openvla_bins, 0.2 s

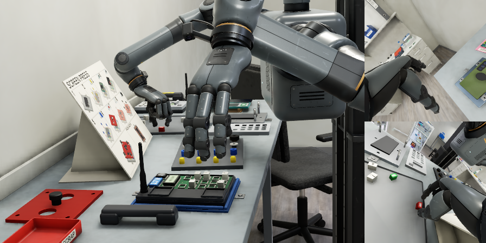R -74 3 1861, 11 97 21, 82 3 -57, 14, tips 17 25 124, 25 68 125, 6 43 75, -13 40 66. L 45 25 811, 8 98 21, 41 -22 88, 96, tips 17 13 122, 29 -106 123, 6 -107 125, -18 -107 121. Base. Camera 460, -6 -97 -23

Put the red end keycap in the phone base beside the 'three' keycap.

129 135 131 128 128 128 39 128 128 128 128 128 128 128 128 128 128 128 128 128 128 128 128 128 128 255 128 128 128 128 128 128 128 128 128 128 128 128 128 128 128
